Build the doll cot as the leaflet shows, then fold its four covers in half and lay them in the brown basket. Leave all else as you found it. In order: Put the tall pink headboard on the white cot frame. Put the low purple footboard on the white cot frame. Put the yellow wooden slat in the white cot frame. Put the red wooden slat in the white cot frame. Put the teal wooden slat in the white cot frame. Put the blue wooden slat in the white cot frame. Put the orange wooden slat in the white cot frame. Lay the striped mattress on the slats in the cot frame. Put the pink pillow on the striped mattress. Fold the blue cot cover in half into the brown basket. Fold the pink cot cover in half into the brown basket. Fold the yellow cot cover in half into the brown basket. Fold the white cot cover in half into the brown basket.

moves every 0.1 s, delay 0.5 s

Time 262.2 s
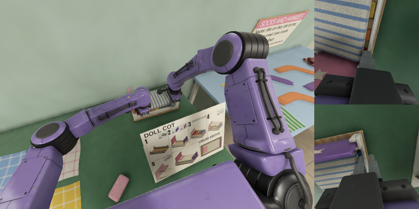C552 R528655365500600500531500405013e550538313 L480655350492596526530527409000e422591282 E482552

R506464493500498500500 L465482455490486502500e468477484
R508466491500497500500 L465483455490486502500e470478483
R511467488500495500500 L465482454490485502500e470478481
R513469486499494500500e520483480 L467485454490485502500e472479479
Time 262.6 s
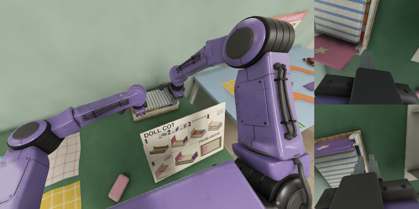C552 R529644363500600501531501405013e553530308 L474644341489597522537524410000e413586280 E482552

R515469486499493500500e521484478 L477496452490485502500e478484482
R515470486499493500500e521485477 L489509449491486502500e485492487
R515470486500493499500e519485476 L499519447491486502500e490498491
R515470485500493499500 L503523446492486502500e492501493
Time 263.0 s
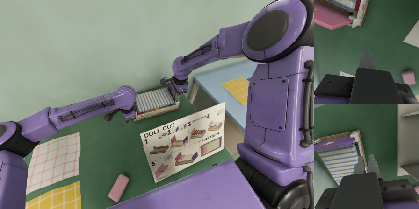C552 R532632360500600501533501406013e557523302 L462638325485598509551516415000e402579275 E482552

R515469485500493499500 L504524446492485501500e493503493
R514469485499493500500 L504524446493485501500e493507494
R514470485499493500500 L504524446493485501500e494508495
R514471486499493500500 L504523448493486502500e495510495
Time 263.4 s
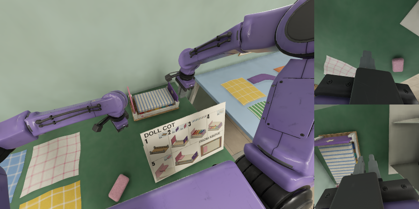C552 R537621355500600501541501409013e564517294 L455637309482598497564509424000e393573268 E482552

R512476489499494500500 L504519458494489501500e496508496
R509484490498496500500e496493483 L503514469495492501500e498506497
R506490490497497499500e451486479 L502510477496494500500e498505498
R505489494499498499500e419484474 L502509480497495500500e498505498
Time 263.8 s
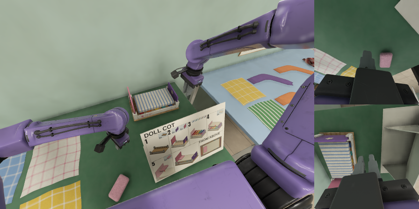C552 R541612351500600501548501412013e570512286 L456645293482598487575505434000e391574266 E482552

R504486497501498500500e417490475 L501509480498495500500e498505498
R505481496502496500500e428499476 L501512473497493501500e498508497
R510477492501495500500e435505476 L503516463495490501500e497512496
R511479492501495500500e450507480 L505515464495491501500e497512496
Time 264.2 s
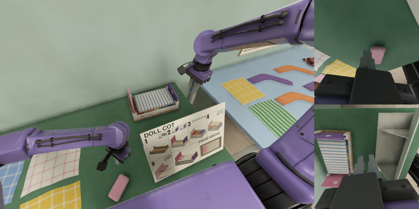C552 R545603346500600500554500416013e575509278 L457652277483596477584502445000e389577265 E482552

R507486494e471505489 L504510477497494500500
Re489502496 L501504490
R500499500
hold
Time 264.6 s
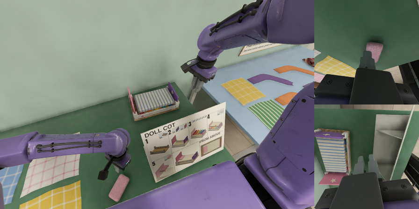C552 R547598344500600500557499418013e550505270 L458655270484595474587501450000e389579264 E482552

hold
hold
hold
R500500499
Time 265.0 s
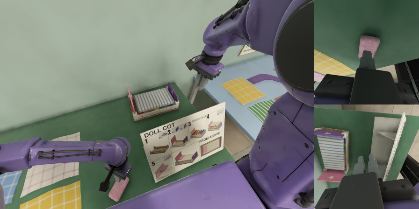C552 R550593342500600501560500420013e537507265 L459659261486594469591499458000e388582263 E482552

hold
hold
R500500499 L500503499500500500540
L499506497500500500540
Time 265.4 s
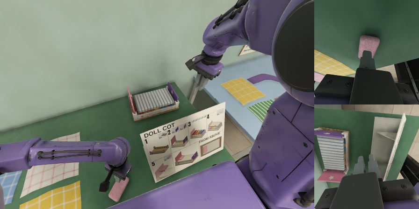C552 R550593342500600501560500420013e536507265 L458659261486594469591499458000e387582262 E482552

L499509495500500500540
L498511494500500500540
L498513493500500500537
L498515491
L498518489
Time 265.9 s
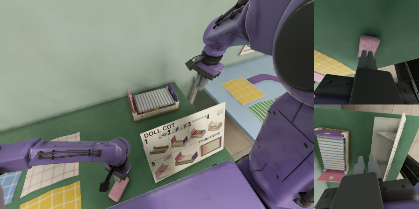C552 R550593342500600500560500420013e537507265 L458659261486594469591499458019e388582262 E482552

L498520489e499515495
L498519489e499516494
L498516491500499500500
L499510494
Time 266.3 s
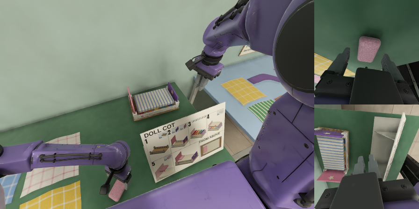C552 R550593342500600500560500420013e537507265 L458663259486594468591499458080e387584262 E482552

hold
L500502499
hold
hold
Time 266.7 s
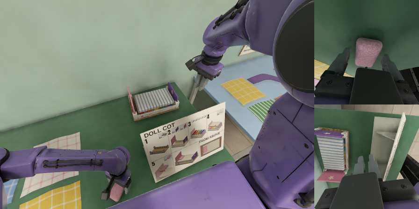C552 R550593342500600500560500420013e537507265 L457670255486594468591499458080e387589260 E482552

hold
L500499500500500500497
hold
hold
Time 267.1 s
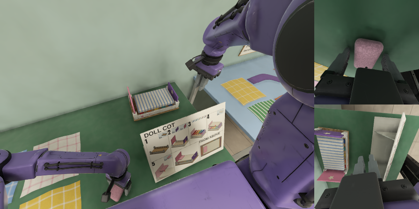C552 R550593342500600500560500420013e537507265 L457672254486594468591499459080e387590260 E482552

L500500500500500500497
hold
L500500500500500500497
hold
L500500500500500500497
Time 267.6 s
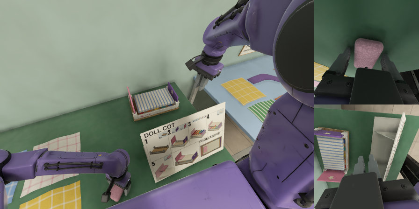C552 R550593342500600500560500420013e537507265 L457672254486594468591499459077e387590260 E482552

hold
L500500500500500500497
hold
L500500500500500500497
